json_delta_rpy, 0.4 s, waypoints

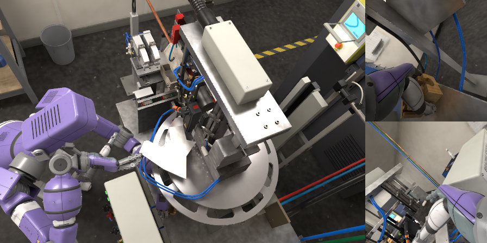R 438 78 597, 32 93 -16, 94 -33 -2, 96, tips 15 -12 123, 21 106 124, 4 106 125, -13 107 122. L 638 46 36, 31 3 -95, -18 98 -3, 52, tips 15 -12 124, 21 -79 125, 4 -79 125, -13 -79 122. Camera 645 -266 1573, -6 47 -88, 93 35 13

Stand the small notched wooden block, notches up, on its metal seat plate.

{"right": {"position": {"x": -0.3, "y": 0.1, "z": 0.1}}, "left": {"position": {"x": -128.8, "y": 95.6, "z": 26.6}, "rotation": {"roll": -3.6, "pitch": -5.5, "yaw": 15.5}, "grip": 0.39, "thumb": {"thumb_x": 0.4, "thumb_y": -15.1, "thumb_z": -1.9}, "index": {"index_x": -0.2, "index_y": 9.0, "index_z": -1.1}, "middle": {"middle_x": 0.0, "middle_y": 4.4, "middle_z": -0.8}, "ring": {"ring_x": 0.1, "ring_y": 1.2, "ring_z": -0.2}}}
